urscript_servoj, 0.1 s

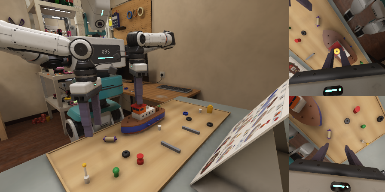R joints 117 54 -120 118 -79 77 19, 400 -244 919, 0 0 -100, 64 -77 0, 70. L joints 103 11 -94 96 -78 87 -37, 401 -17 957, 0 0 -100, -86 52 0, 23. Torso joints 337. Base. Camera 837 -449 1161, -65 70 -29, 74 67 -3
servoj([2.0451, 0.9442, -2.0860, 2.0531, -1.3838, 1.3434, 0.3261]) # right
rq_move(115) # right
servoj([1.7902, 0.1866, -1.6430, 1.6701, -1.3600, 1.5197, -0.6419]) # left
rq_move(209) # left
set_torso([0.337])
set_base([0.000, 0.000, 0.0000])

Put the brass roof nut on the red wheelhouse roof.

servoj([2.0462, 0.9442, -2.0849, 2.0512, -1.3816, 1.3451, 0.3240]) # right
servoj([1.7621, 0.1852, -1.6136, 1.6633, -1.3849, 1.5462, -1.1464]) # left
rq_move(253) # left
set_base([0.000, 0.000, -0.0003])
